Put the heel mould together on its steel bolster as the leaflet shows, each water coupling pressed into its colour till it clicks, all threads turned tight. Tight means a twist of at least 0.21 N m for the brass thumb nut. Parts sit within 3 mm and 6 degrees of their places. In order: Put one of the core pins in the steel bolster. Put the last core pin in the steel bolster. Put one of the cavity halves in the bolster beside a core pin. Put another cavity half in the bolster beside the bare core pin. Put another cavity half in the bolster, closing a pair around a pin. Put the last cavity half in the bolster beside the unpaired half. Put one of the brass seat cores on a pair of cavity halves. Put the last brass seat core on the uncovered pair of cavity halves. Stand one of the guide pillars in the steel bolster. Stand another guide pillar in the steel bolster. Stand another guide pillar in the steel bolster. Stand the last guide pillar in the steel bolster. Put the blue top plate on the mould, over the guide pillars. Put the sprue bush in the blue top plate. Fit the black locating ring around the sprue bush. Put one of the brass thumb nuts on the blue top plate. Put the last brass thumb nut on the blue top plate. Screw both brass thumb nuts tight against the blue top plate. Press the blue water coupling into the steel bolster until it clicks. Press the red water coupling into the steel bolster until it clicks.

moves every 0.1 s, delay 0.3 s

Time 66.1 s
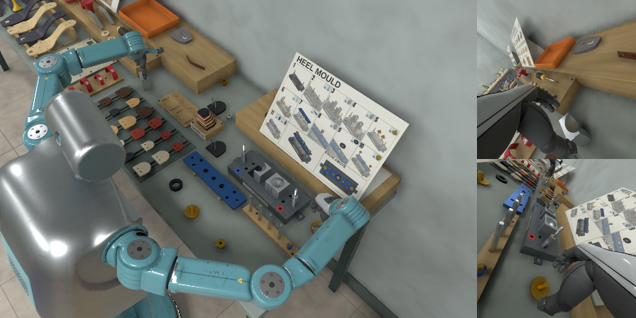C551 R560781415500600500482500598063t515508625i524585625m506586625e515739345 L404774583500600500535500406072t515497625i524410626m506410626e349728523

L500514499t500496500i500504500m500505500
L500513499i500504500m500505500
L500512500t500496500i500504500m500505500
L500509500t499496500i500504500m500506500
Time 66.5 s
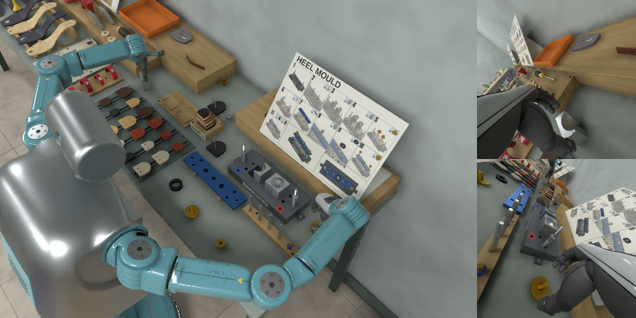C551 R560781415500600500482500598063t515508625i524585625m506586625e515739345 L405778582500600500535500407065t516493625i524413626m506414626e349729523

L500506500t499496500i500505500m500506500
L500503500t500496500i500505500m500501500
Lt500496500i500505500
Lt500496500i500505500
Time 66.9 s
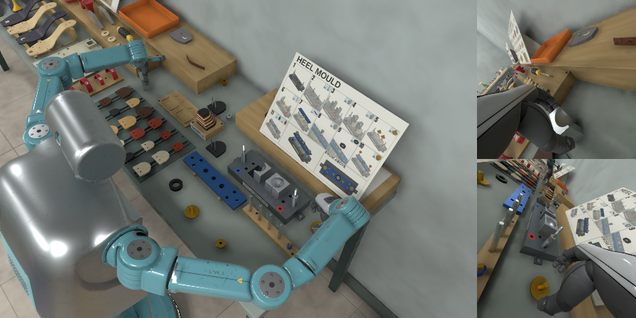C551 R560781415500600500482500598063t515508625i524585625m506586625e515739345 L405783582500600500535500407056t515489625i524418626m506420626e349731523

Lt500496500i500501500
Lt501492499i500505499m500506498
Lt501482497i499509498m500511497
Lt502474494i499514497m500514496
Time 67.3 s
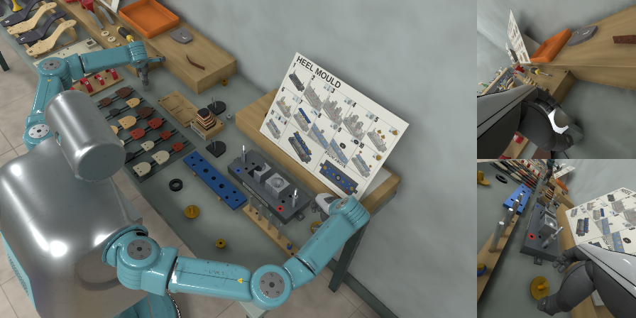C551 R560781415500600500482500598063t515508625i524585625m506586625e515739345 L405784582500600500535500406049t515486625i524423626m506421626e349731523

Lm500512497
Lt502473494i499515498m500513497
hold
L500497500
L501487499
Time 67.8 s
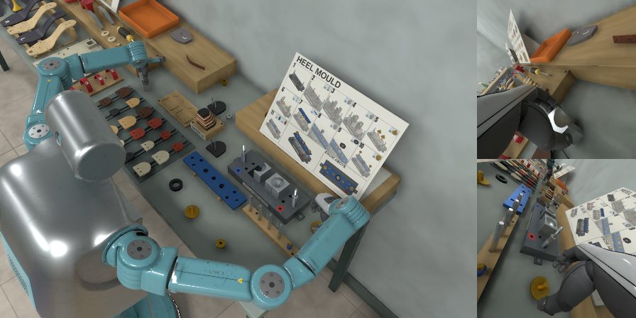C551 R560781415500600500482500598063t515508625i524585625m506586625e515739345 L405784582500600500535500406044t515483624i524424625m506424625e349731523

L504475496
L512466487500504500500
L522463477500507500500e504486500
L530469469501510500500e508487501
L534477464501511500500e510489501
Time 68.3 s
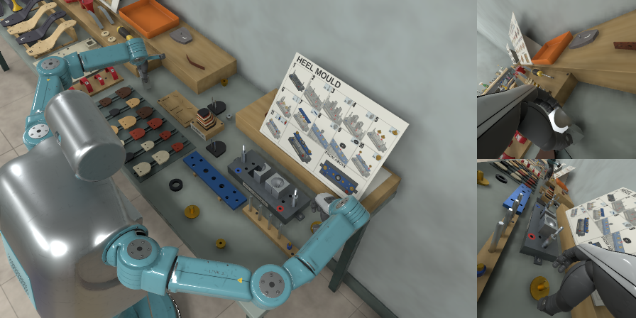C551 R560781415500600500482500598063t515508625i524585625m506586625e515739345 L405779582500600500536500407044t515483625i524424626m507424625e349730523

R500501500 L536485462500512501500
L537487461500512500500
L537489460500512500500
L537489461501512500500
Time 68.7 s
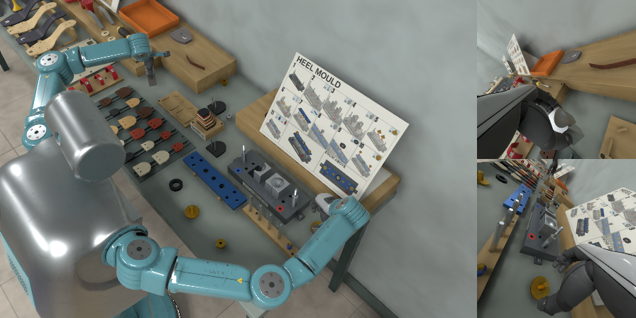C551 R560781415500600500482500598063t515508625i524585625m506586625e515739345 L416766569500600502523502403044t515483625i524424626m507424625e352725523

L538489461501512500500e525492500
L537489461501512500500e527491499
L537489461500512500500t503473494i498515497e529492498
L537490461500513500500e531492496
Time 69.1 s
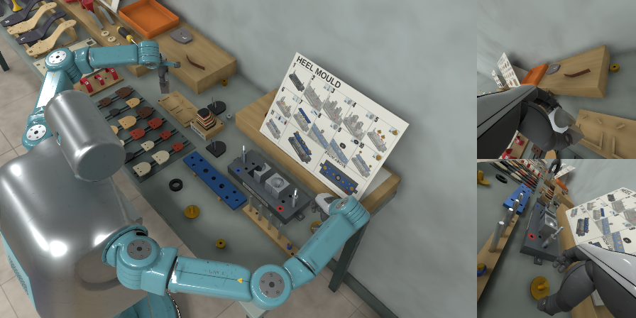C551 R560781415500600500482500598063t515508625i524585625m506586625e515739345 L432761553500600503505503400044t515483625i524424626m507424625e360723523

L537489461501513500500e531493495
L537488460501512500500e532492493
L537489461500512500500e534493491
L537489461500512499500e533492489
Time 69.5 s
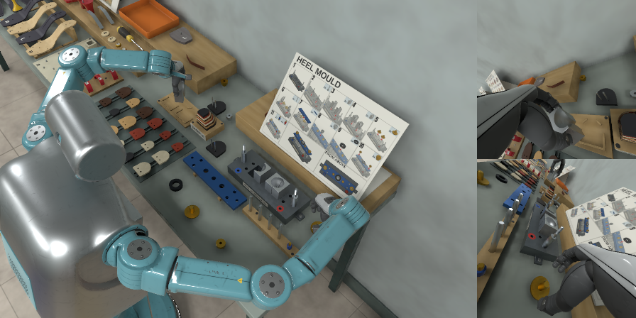C551 R560781415500600500482500598063t515508625i524585625m506586625e515739345 L448757536500600504487504401044t515484625i524424626m507424625e372719522

L537490461501512499500e533492487
L537489461501512499500e533492485
L537488460501512500500e532492483
L537489460500512500500e533492480
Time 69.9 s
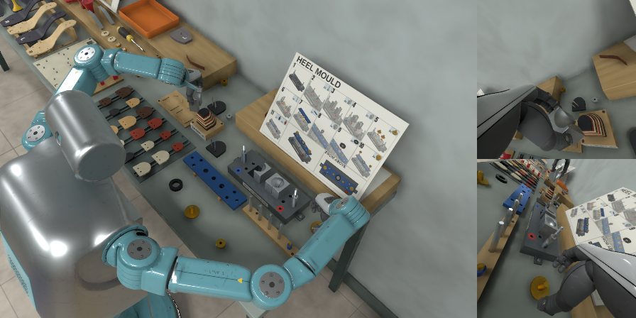C551 R560781415500600500482500598063t515508625i524585625m506586625e515739345 L463752519501600505469505405044t515484625i524424626m507424625e387716518

L537489461500513499500e531493479
L537490461501513499500e531495477
L537492461501512499500e530496475
L537495460501512499500e529497473
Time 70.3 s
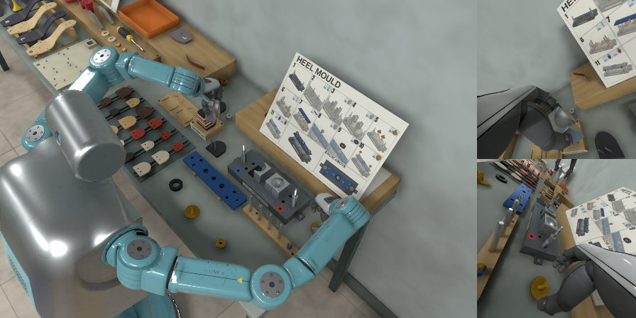C551 R560781415500600500482500598063t515508625i524585625m506586625e515739345 L479748502502600506453506412044t515484625i524424626m507424625e401713510

L537501461501512499500e527499472
L536509462501512499500e526504472
L533521465500511499500e522511476
L528531470500509499500
